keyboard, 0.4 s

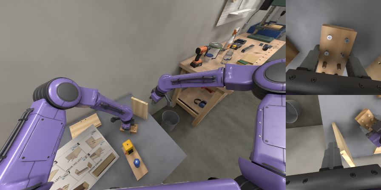R 71 531 408, -22 97 12, -72 -8 -68, 0. L -103 711 321, -1 100 1, 13 -1 99, 60. Base. Camera 764, 0 74 67, 100 0 0

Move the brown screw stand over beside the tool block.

L> d74 r1 s58 e17 x10
